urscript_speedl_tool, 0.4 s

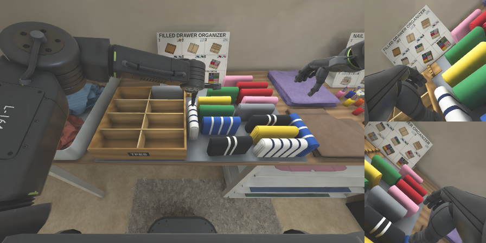R 418 285 393, 0 100 0, 0 0 100, 63, tips 12 1 105, 18 77 106, 4 77 106, -10 77 102, -23 78 90. L 41 379 445, 2 100 8, 3 8 -100, 63, tips 12 -2 105, 17 -77 106, 4 -77 106, -11 -78 102, -23 -78 91. Base. Head 0 50. Camera 546, 0 77 64, 100 0 0

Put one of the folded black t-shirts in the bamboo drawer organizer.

speedl(in_tool([0.000, 0.000, 0.000, 0.00, 0.00, 0.00]), a=5) # right
rq_move(58) # right
set_thumb([0.000, 0.000, 0.000]) # right
set_index([0.000, 0.000, 0.000]) # right
set_middle([0.000, 0.000, 0.000]) # right
set_ring([0.000, 0.000, 0.000]) # right
set_little([0.000, 0.000, 0.000]) # right
speedl(in_tool([0.141, 0.174, -0.009, -0.08, -0.02, -0.04]), a=5) # left
rq_move(57) # left
set_thumb([0.000, 0.000, 0.000]) # left
set_index([0.000, 0.000, 0.000]) # left
set_middle([0.000, 0.000, 0.000]) # left
set_ring([0.000, 0.000, 0.000]) # left
set_little([0.000, 0.000, 0.000]) # left
set_base([0.000, 0.000, 0.000])
set_head([0.00, 0.00])
